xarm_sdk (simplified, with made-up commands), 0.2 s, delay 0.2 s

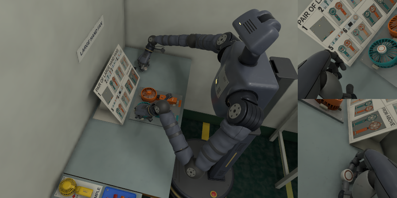R 507 -494 -3, 1 3 -100, 50 87 3, 13, tips 17 26 106, 18 65 107, 7 44 71, -9 40 63, -21 39 57. L 470 43 137, 3 -2 -100, -87 50 -3, 21, tips 17 -22 107, 17 -72 108, 6 -43 74, -10 -40 66, -21 -39 60. Base. Camera 439 779 1169, 1 -64 -76, -100 -8 6
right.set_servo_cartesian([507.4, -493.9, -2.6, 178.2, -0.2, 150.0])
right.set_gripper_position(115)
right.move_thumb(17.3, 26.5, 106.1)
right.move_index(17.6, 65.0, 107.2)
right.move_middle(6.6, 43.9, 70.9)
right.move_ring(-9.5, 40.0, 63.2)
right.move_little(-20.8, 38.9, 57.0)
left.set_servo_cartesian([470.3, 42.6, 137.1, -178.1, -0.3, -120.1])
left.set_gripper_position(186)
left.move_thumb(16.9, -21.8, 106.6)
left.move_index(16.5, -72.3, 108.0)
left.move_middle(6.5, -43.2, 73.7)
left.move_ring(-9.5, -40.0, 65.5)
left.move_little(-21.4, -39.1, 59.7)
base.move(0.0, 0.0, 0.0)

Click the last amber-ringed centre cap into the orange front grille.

right.set_servo_cartesian([499.3, -449.8, 32.1, 178.1, 0.3, 150.0])
right.set_gripper_position(0)
right.move_thumb(18.0, 38.0, 102.0)
right.move_index(19.6, 51.8, 102.0)
right.move_middle(6.6, 43.9, 65.7)
right.move_ring(-9.4, 40.1, 58.2)
right.move_little(-20.5, 39.5, 53.4)
left.set_servo_cartesian([470.1, 42.7, 137.2, -178.1, -0.3, -120.1])
left.set_gripper_position(189)
left.move_thumb(16.1, -21.6, 106.1)
left.move_index(16.1, -72.6, 107.8)
left.move_middle(6.5, -43.2, 73.8)
left.move_ring(-9.5, -40.1, 65.7)
left.move_little(-20.9, -38.9, 59.2)
